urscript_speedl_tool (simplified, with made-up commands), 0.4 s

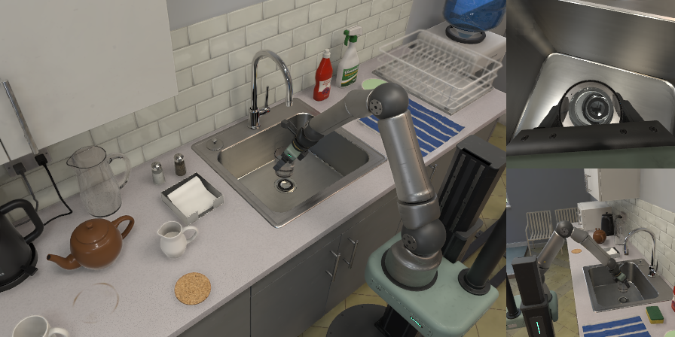R 115 1112 1233, -43 86 25, 51 1 86, 79. Base. Camera 1983, 0 68 73, 100 -1 0

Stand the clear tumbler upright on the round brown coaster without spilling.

speedl(in_tool([0.055, -0.129, -0.198, 0.08, 0.00, -0.13]), a=5)
rq_move(97)
set_base([0.000, 0.000, 0.000])
